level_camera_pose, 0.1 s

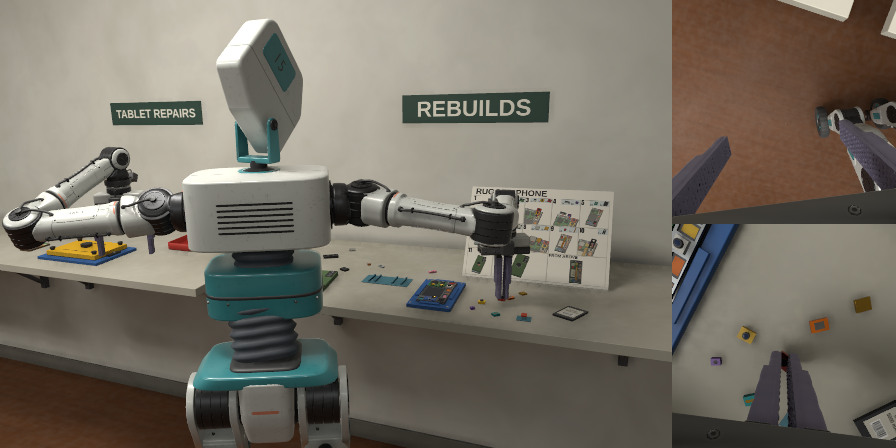R 435 581 1486, 0 100 0, 100 0 1, 8. L -605 438 1551, 0 100 0, 100 0 2, 128. Base. Camera 616, -1 24 97, 100 4 0
R609645622500600500600500501008 L349609638500600500600500502128 B500500500

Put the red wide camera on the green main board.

R606640625500600500600500501007
